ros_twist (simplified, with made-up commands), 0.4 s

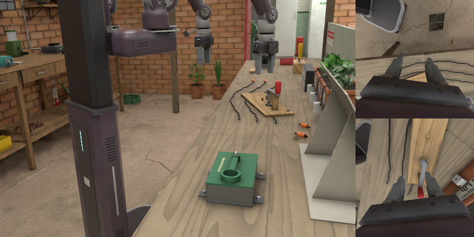R 491 -331 169, -1 1 -100, 95 -32 -2, 52. L 436 -33 191, 0 0 -100, 96 27 0, 56. Base. Camera -698 -1148 416, 62 72 -30, 75 -66 -4

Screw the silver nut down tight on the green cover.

right_twist: {linear: {x: 0.061, y: -0.041, z: -0.078}, angular: {x: 0.00, y: 0.01, z: -0.65}}
right_gripper: {position: 0.052}
left_twist: {linear: {x: 0.000, y: 0.000, z: 0.000}, angular: {x: 0.00, y: 0.00, z: 0.00}}
left_gripper: {position: 0.056}
cmd_vel: {linear: {x: 0.000, y: 0.000}, angular: {z: 0.000}}
